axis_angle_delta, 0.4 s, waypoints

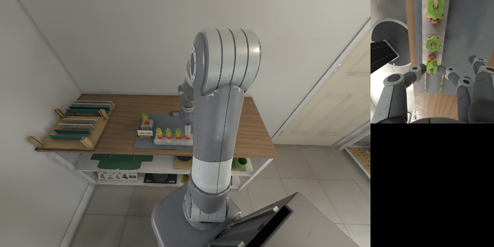R 435 -186 129, -1 0 -100, 82 -57 0, 25, tips 0 -26 176, 30 94 176, 0 22 178, -30 96 176. Base. Head -33 49. Camera 6 114 789, 55 -36 -75, -55 -84 0

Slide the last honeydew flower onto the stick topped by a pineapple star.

position: -0.1 -0.2 4.8; gripper: 6.9; thumb: 0.0 -2.6 0.0; index: 0.0 2.2 -1.3; middle: 0.0 2.7 0.0; ring: 0.0 2.1 -1.2
base: 0.0 0.0 0.0
head: 0.1 0.0
